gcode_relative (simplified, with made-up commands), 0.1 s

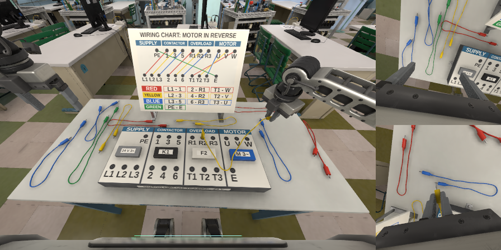R 467 -334 129, 15 -19 -97, -90 -43 -6, 12. L 410 400 236, 0 0 -100, 0 -100 0, 110. Base. Head 0 50. Camera 117 0 494, 64 0 -77, 0 -100 0

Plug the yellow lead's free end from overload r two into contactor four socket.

T1 G91 G1 X-8.4 Y19.3 Z8.0 A3.7 B1.2 C-0.4 S3.3
